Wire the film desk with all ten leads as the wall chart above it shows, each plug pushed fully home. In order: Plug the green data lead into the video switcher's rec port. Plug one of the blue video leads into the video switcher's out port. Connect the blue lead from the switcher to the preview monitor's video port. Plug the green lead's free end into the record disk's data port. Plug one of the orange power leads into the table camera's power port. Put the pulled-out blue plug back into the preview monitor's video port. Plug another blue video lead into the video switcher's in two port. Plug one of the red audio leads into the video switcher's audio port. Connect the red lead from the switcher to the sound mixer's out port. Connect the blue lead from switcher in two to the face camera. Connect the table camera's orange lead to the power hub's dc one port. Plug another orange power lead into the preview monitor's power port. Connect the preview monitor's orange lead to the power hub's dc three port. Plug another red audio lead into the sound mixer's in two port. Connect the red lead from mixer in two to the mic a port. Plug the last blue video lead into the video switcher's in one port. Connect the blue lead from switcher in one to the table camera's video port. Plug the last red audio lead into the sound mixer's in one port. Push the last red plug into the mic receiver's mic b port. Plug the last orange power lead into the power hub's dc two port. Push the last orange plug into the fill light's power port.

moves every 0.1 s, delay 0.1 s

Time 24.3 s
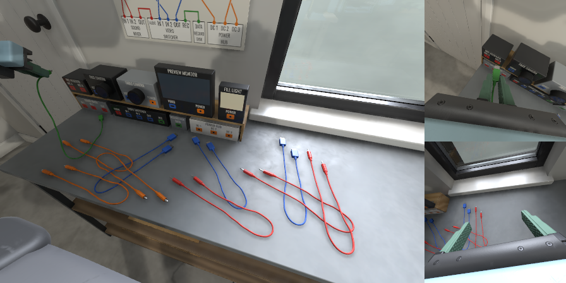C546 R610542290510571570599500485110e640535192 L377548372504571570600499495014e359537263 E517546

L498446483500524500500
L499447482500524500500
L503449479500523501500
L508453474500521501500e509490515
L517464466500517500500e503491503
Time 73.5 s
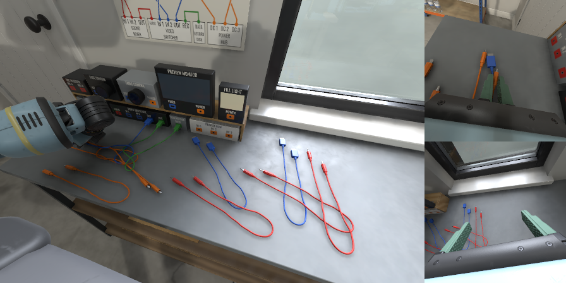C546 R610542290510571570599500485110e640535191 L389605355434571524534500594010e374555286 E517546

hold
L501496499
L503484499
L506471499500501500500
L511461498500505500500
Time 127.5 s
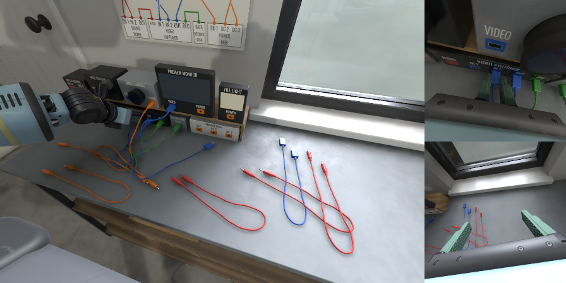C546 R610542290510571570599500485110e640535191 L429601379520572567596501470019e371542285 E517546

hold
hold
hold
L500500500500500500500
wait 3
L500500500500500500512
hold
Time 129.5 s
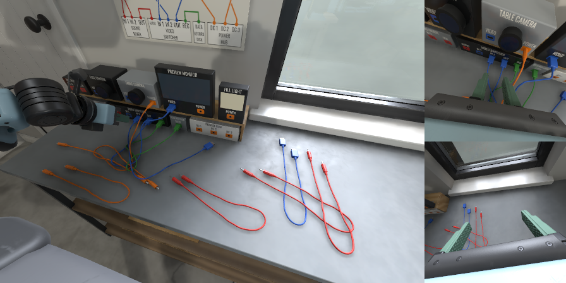C546 R610542290510571570599500485110e640535192 L434579350506572570600500491031e364539274 E517546

L540498459501475500500e537492554
L543505463501474500500e555493566
L545509465500475500500e570497567
L545510465500475500500e580499561
L544512466499476499500e589484547
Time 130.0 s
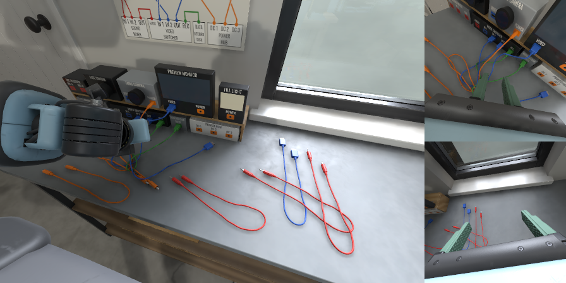C546 R610542290510571570599500485110e640536192 L454581331478571567595499532031e395537305 E517546

L542511468499477500500e589466533
L537515471500478500500e583467521
L528528478500481501500e569484511
L517534488500486500500e549494505
L505531498500493499500e525497501
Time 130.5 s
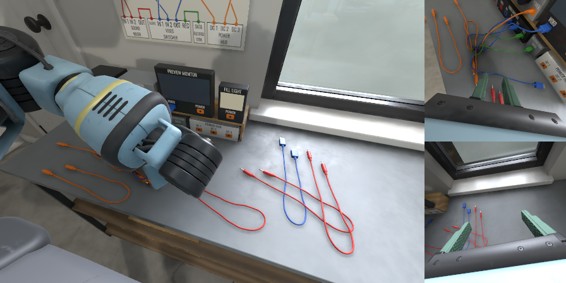C546 R610542290510571570599500485110e640535192 L473593317453570553574499567031e434525315 E517546

L498523503e511497499
L498512502e502498500
hold
L500500500499500500500
hold
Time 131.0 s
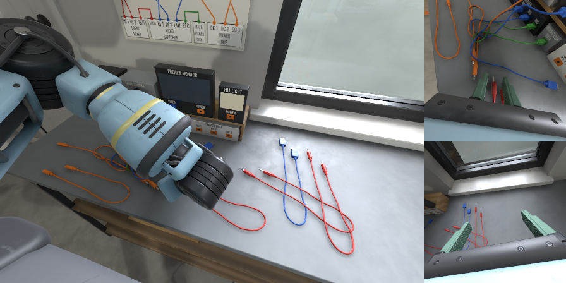C546 R610542290510571570599500485110e640535191 L473599317452571552573499569031e436525315 E517546

hold
hold
L501502500500499500500
L502504501
L502505501
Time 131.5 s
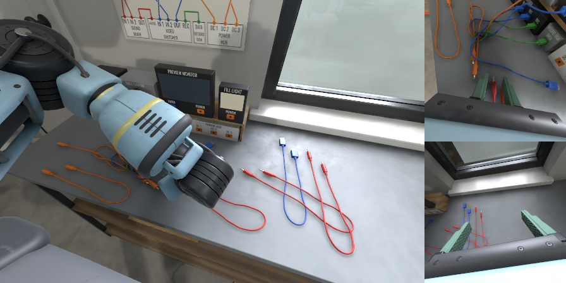C546 R610542290510571570599500485110e640535191 L473600318451571551572499569031e437525315 E517546

L501505501
L500505501
L500506501
L499506501
L499505501
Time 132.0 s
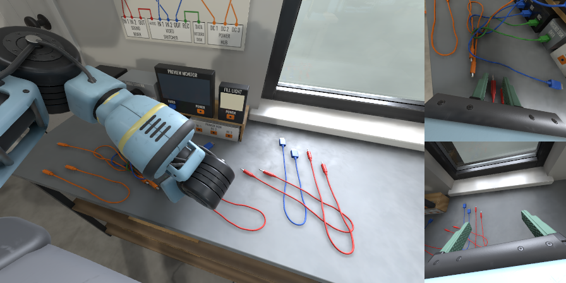C546 R610542290510571570599500485110e640535191 L473603318451571551572499569031e437527315 E517546

L498504502
L497504502
L497504502
L501500500
hold
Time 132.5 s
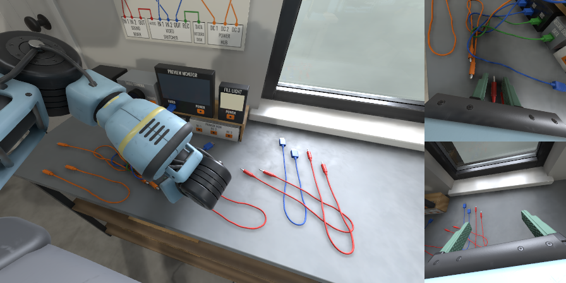C546 R610542290510571570599500485110e640535191 L473604319451571551572499569031e437528315 E517546

hold
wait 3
L500500499
L501500498
L503500497
L504500496
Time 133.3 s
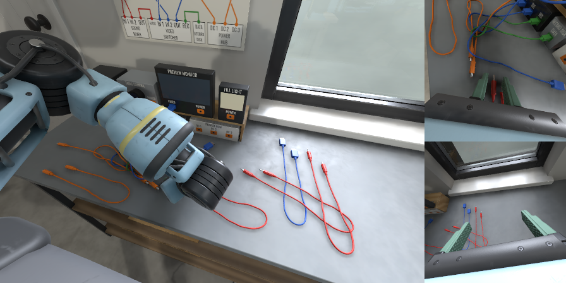C546 R610542290510571570599500485110e640535191 L474604318452571551572499569031e438528315 E517546

L504500496
L503500497
L503500497
L504500496
L504500496
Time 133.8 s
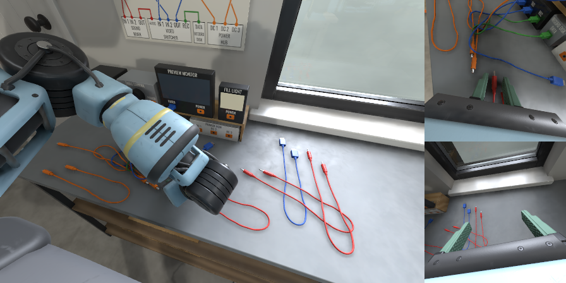C546 R610542290510571570599500485110e640535191 L476604316451571551572499569031e440529315 E517546

L504500497
L503500497
L503500496
L503501496
L503500497
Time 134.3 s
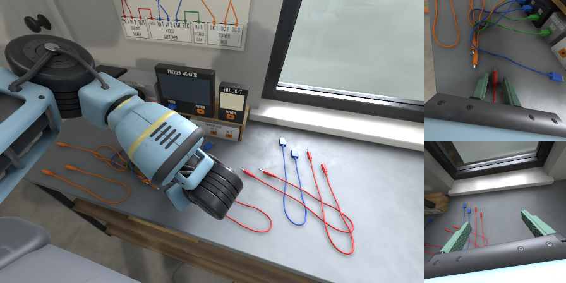C546 R610542290510571570599500485110e640535191 L477604314451571551572499569031e442530315 E517546

L501500499
hold
hold
L500500500500500501469
hold
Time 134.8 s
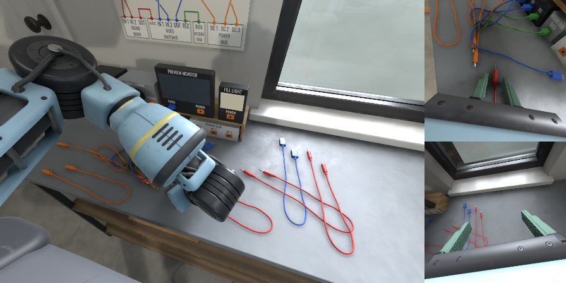C546 R610542290510571570599500485110e640535191 L478604314451570551572500569022e443530315 E517546

hold
hold
hold
hold
L500498500
Re500501500 L501488499e503481497
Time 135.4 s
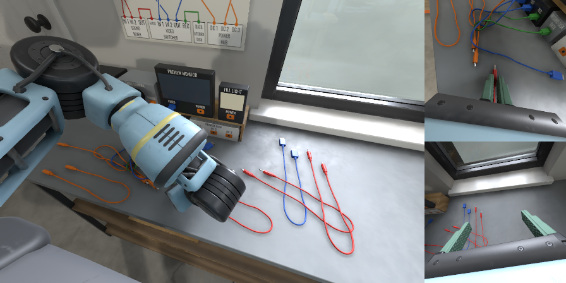C546 R610542290510571570599500485110e640535191 L478603314451570551572500569009e443530315 E517546

L502476498e502468495
Re500499500 L499464499500501500500e495460492
L494458502499504500500e486453488
L481461511499509500500e466461488
L468471520500513500500e441481491
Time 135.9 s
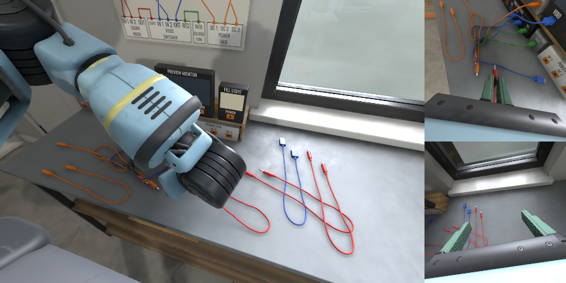C546 R610542290510571570599500485110e640535192 L474586315455571554577500564009e436509311 E517546

L460482527500515500500
L457490528500516501500e425504484
L457494528501516501500e420517479
L457495527501516500500e421520469
L458495526500515500500
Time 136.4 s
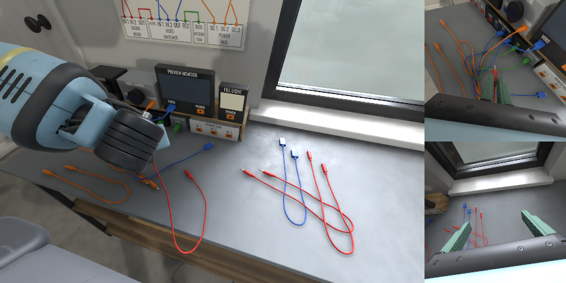C546 R610542290510571570599500485110e640535191 L449579331475571566593500536009e395513300 E517546

L460495526500515500500
L461495526500516500500e439540451
L460495526500516500500e447547448
L457496527501516501500e457547448
L457497528501516501500
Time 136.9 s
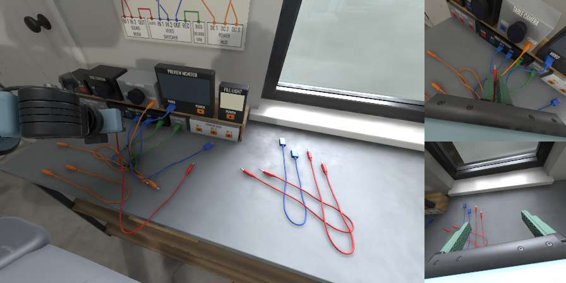C546 R610542290510571570599500485110e640535191 L430577344493571570599500510009e364533273 E517546

L457500529500516501500
L459505531500517500500
L462512533501516500500
L466519534501514500500
L474526535500512501500
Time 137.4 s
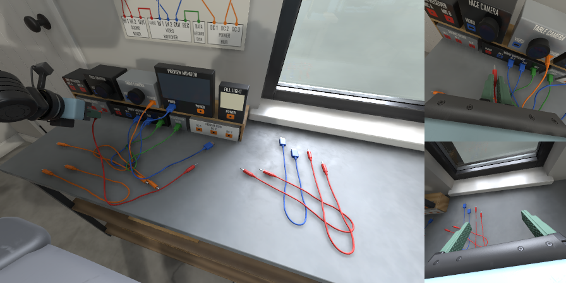C546 R610542290510571570599500485110e640535191 L408582362513571569598500481009e358542260 E517546

L483532535500510501500
L492533532500506500500
L499531527500503500500
L504525521
L506520515
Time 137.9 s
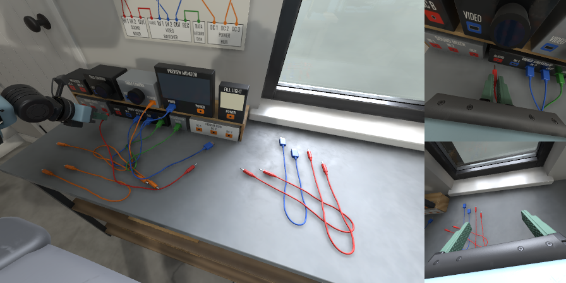C546 R610542290510571570599500485110e640535191 L403597377520571568596500471009e363539272 E517546

L505512509
hold
hold
L501500499500501500500
hold
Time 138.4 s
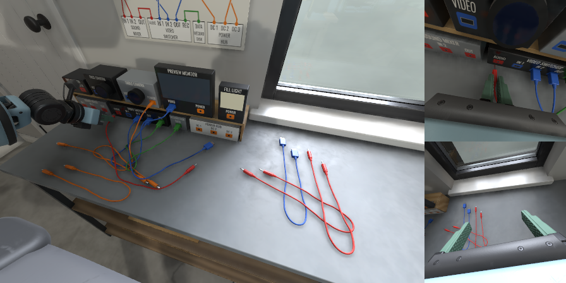C546 R610542290510571570599500485110e640535191 L404600380520571568596500471009e365538275 E517546

L500501500
hold
L500500500500501500500
L501500500500504500500
L500500500500506500500
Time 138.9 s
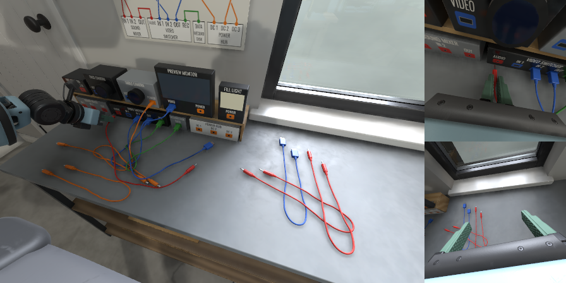C546 R610542290510571570599500485110e640535191 L405601380522571567595500468009e365538275 E517546

L500500500500506499500
L500500500500505499500
L501500502501505500500
L501500503
L501500504500501500500
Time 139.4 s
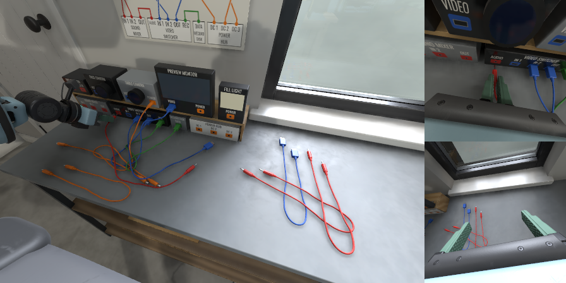C546 R610542290510571570599500485110e640535191 L405601380528570565592500460009e365538275 E517546

L502500505
L502500506
L501500505
L502499506
L502499508
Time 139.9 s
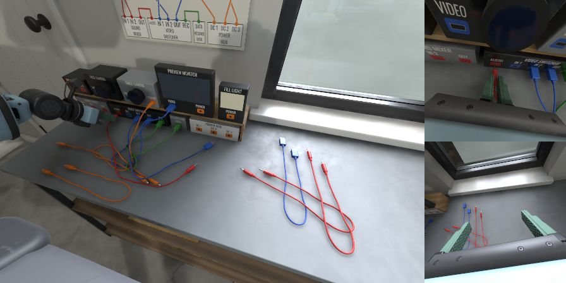C546 R610542290510571570599500485110e640535192 L405601382529571564591500459009e366538278 E517546

L503499510
L504498512
L506496514
L501501501500500500500
hold
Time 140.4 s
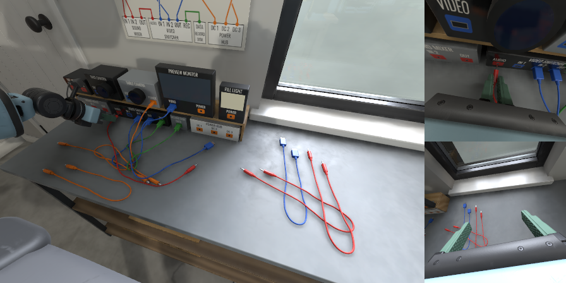C546 R610542290510571570599500485110e640535192 L405602383527573562592500460009e367538279 E517546

hold
hold
hold
hold
L500499498
L499499496
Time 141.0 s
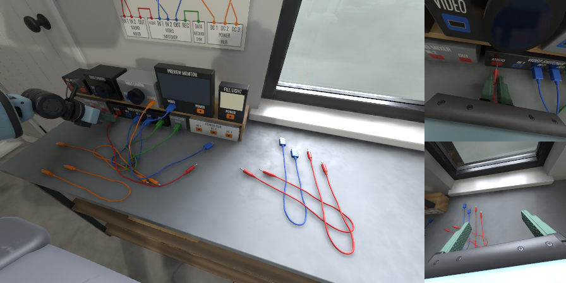C546 R610542290510571570599500485110e640535191 L405602382528573563592500460009e367538278 E517546

L497500494
L497500495
L498500497
hold
hold
